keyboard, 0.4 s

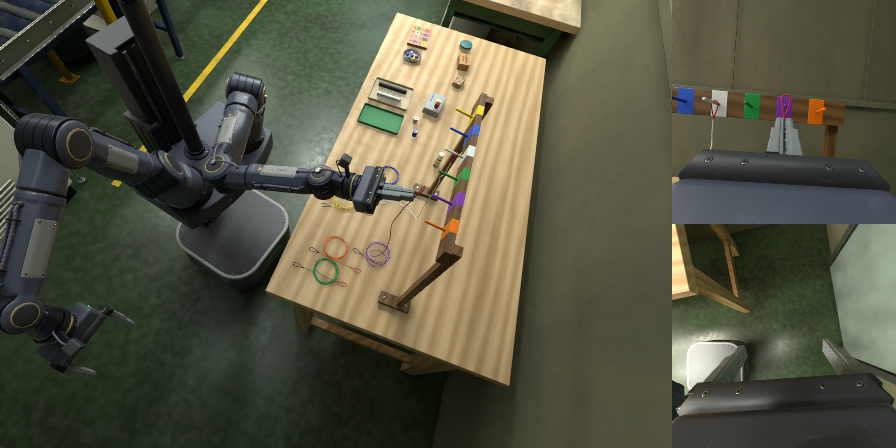R -442 856 91, 31 94 -15, -44 0 -90, 110. L 228 657 406, 88 -34 -32, -34 0 -94, 1. Camera 1080, 8 89 44, 100 -9 0

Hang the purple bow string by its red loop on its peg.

L> d3 f1 s2 x1
